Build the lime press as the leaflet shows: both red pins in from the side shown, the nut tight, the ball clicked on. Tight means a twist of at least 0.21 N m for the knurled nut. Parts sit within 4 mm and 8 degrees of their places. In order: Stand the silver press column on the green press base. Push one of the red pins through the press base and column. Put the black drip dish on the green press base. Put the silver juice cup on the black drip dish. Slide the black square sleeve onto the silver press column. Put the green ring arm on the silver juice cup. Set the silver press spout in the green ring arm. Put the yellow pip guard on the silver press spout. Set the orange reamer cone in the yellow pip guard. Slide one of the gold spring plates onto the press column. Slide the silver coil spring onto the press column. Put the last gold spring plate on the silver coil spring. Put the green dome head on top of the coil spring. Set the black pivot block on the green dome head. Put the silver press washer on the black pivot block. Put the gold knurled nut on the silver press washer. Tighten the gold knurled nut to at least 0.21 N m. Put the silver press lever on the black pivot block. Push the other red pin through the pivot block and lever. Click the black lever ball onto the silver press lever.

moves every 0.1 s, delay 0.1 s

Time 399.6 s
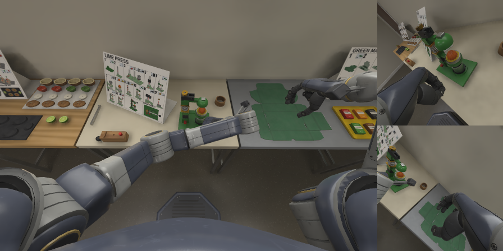C558 R589592325500600501482500598042t515518624i524575625m506576625r491540566l479539560e613599252 L525647333504600508587500450000t516451621i521446626m506453624r490457556l478458551e473605295 E500558

B500502500
B501508500
B503517500
B506526500
B507534500
B509541500
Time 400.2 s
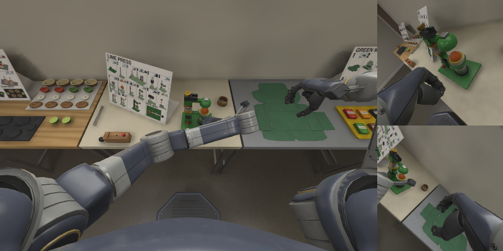C558 R588592325500600501482499598042t515518624i524575625m506576625r491540566l479539560e611599253 L524647334504600508587501450000t516451621i521446626m506453624r490457556l478458551e471606295 E500558

B510548501
B511554501
B512559500
B513563500
B513566500
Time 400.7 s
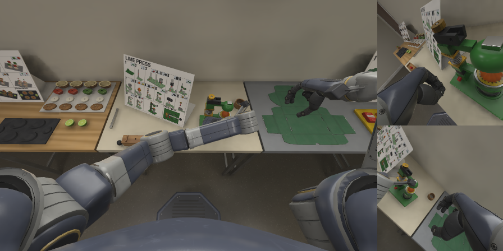C558 R588592325500600501482499598042t515518624i524575625m506576625r491540566l479539560e612599253 L525647334504600508587500450000t516451621i521446626m506453624r490457556l478458551e472605295 E500558

B513567501
B514568501
B514567500
B514565500
B513562500
